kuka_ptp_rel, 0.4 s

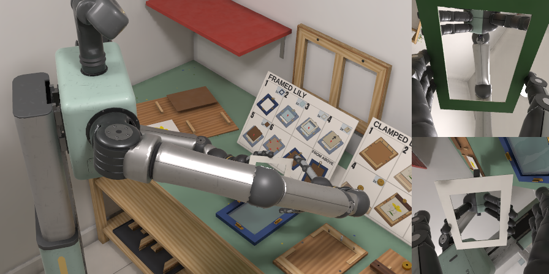R joints 83 29 -127 52 9 85 -88, 585 -116 221, -42 84 -35, -29 -49 -82, 126, tips 0 -82 142, 23 80 144, 0 80 144, -23 80 144. L joints 3 13 -25 91 -37 28 -142, 508 -80 238, 39 -86 32, 31 45 84, 125, tips 0 71 145, 23 -72 146, 0 -71 146, -23 -71 146. Torso joints 815. Base. Camera -1 -1373 1443, 20 77 -61, 97 -25 -1

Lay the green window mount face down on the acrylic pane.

R: PTP_REL {A1 0.39, A2 -0.66, A3 -0.43, A4 3.70, A5 0.32, A6 -4.79, A7 0.36}
L: PTP_REL {A1 -0.16, A2 0.10, A3 0.06, A4 0.23, A5 0.00, A6 -0.02, A7 0.05}
L: GRIP(109.5)
